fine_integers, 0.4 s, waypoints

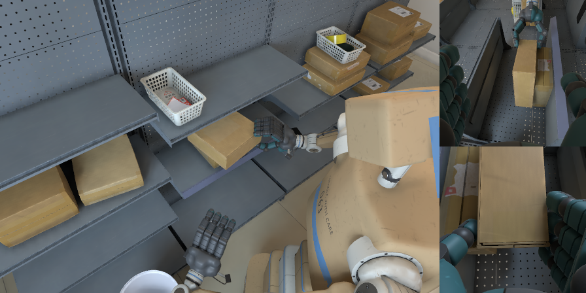R 285 -573 124, 100 1 4, -4 -1 100, 84, tips 0 -57 180, 43 53 184, 14 53 184, -14 53 184, -43 53 184. L 391 -89 118, -34 -92 17, -6 -16 -99, 137, tips 0 83 180, 43 -80 184, 14 -80 184, -14 -80 184, -43 -80 184. Camera 345 425 1174, 8 -65 -76, -99 -14 2
28498,-57266,12387,11805,11836,12412,8414,0,-5658,17972,4273,5335,18371,1424,5338,18371,-1424,5340,18371,-4273,5331,18371,39112,-8868,11834,-3289,-18361,21846,13718,0,8284,18033,4273,-8014,18378,1425,-8014,18378,-1424,-8014,18378,-4273,-8014,18378

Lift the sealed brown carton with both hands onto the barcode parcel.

28391,-57290,12132,11783,11787,12337,9211,0,-6202,17970,4273,5768,18369,1424,5769,18369,-1424,5770,18369,-4273,5766,18369,39105,-8867,11829,-3285,-18358,21846,13787,0,8314,18028,4273,-8056,18368,1424,-8056,18368,-1424,-8056,18368,-4273,-8056,18368
